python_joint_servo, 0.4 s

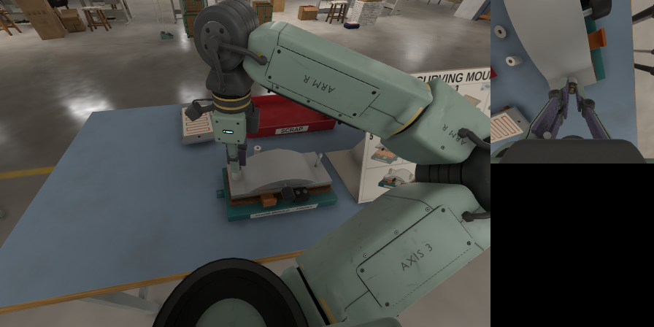R joints 78 108 -55 127 -53 105 -12, 520 -42 970, 0 0 -100, -95 32 0, 12. Torso joints 556. Base. Head -10 48. Camera 233 -14 1284, 66 -12 -74, -17 -98 0
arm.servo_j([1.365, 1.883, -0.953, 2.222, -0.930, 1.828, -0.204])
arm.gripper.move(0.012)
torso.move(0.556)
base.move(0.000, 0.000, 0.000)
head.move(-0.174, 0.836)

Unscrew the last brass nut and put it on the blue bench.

arm.servo_j([1.351, 1.859, -0.941, 2.225, -0.940, 1.845, -1.175])
arm.gripper.move(0.002)
